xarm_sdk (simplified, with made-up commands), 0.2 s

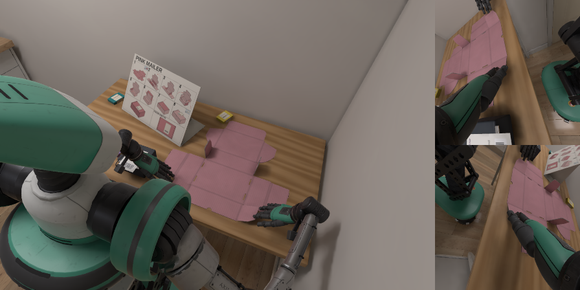R 308 -488 47, -8 -22 -97, 32 92 -23, 24, tips 56 103 74, 27 143 97, 1 143 114, -17 145 97, -40 124 84. L 312 62 44, -6 23 -97, -30 92 24, 24, tips 55 -104 75, 27 -143 97, 1 -143 113, -17 -145 97, -40 -124 84. Base. Camera -160 -376 937, 64 20 -74, 37 -93 6
right.set_servo_cartesian([308.2, -488.0, 47.2, -166.7, -0.1, 160.9])
right.set_gripper_position(216)
right.move_thumb(55.7, 103.5, 74.4)
right.move_index(26.7, 143.2, 96.9)
right.move_middle(0.7, 142.6, 113.5)
right.move_ring(-17.3, 145.0, 97.3)
right.move_little(-40.0, 124.4, 83.6)
left.set_servo_cartesian([312.2, 61.8, 43.5, 166.2, 0.6, -162.2])
left.set_gripper_position(213)
left.move_thumb(55.2, -104.0, 74.5)
left.move_index(26.5, -143.3, 97.0)
left.move_middle(1.4, -142.9, 113.1)
left.move_ring(-17.4, -145.1, 97.3)
left.move_little(-40.0, -124.5, 83.5)
base.move(0.0, 0.0, 0.0)

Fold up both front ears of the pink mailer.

right.set_servo_cartesian([307.9, -468.5, 58.7, -171.0, -0.7, 161.4])
right.set_gripper_position(270)
right.move_thumb(56.3, 103.5, 74.3)
right.move_index(27.1, 142.9, 97.6)
right.move_middle(6.7, 156.6, 98.5)
right.move_ring(-17.3, 144.4, 97.6)
right.move_little(-40.0, 124.7, 83.6)
left.set_servo_cartesian([311.3, 43.5, 55.0, 170.8, 0.1, -162.7])
left.set_gripper_position(248)
left.move_thumb(55.4, -104.1, 74.2)
left.move_index(26.7, -143.6, 96.7)
left.move_middle(7.4, -154.9, 100.1)
left.move_ring(-17.3, -144.7, 98.0)
left.move_little(-40.0, -124.7, 83.6)
base.move(-0.2, 0.0, 0.0)
